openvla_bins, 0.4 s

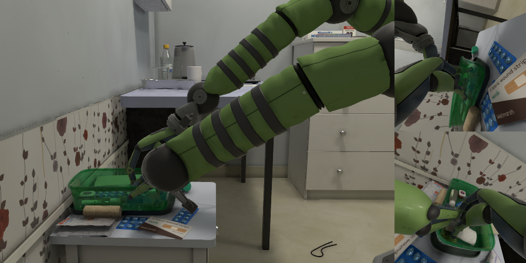R -113 136 849, -9 99 8, -99 -10 13, 33, tips 15 17 147, 23 65 144, 6 65 144. L -140 137 794, -62 53 58, -34 48 -81, 1, tips 15 -33 146, 23 -50 144, 6 -49 144. Camera 808, 0 -98 -19

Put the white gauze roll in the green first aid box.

128 88 139 134 104 135 77 128 127 128 128 129 128 128 130 128 128 128 128 128 128 128 0 128 135 129 130 123 130 128 126 130
